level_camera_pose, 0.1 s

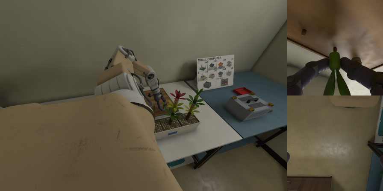R 380 308 -185, 0 100 0, -23 0 97, 126, tips 0 -74 146, 0 74 147. L 152 576 526, 43 87 -25, 50 0 86, 9, tips 0 13 146, 0 -13 146. Base. Head 77 40. Camera 615, 0 65 76, 100 0 0
R595577204500600500477500597126t500500500i500500500 L538644381543587475550500586009t500500500i500500500 B500500500 E500500

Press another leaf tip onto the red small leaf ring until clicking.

L538639381543587475550500586000t500490496i500515494
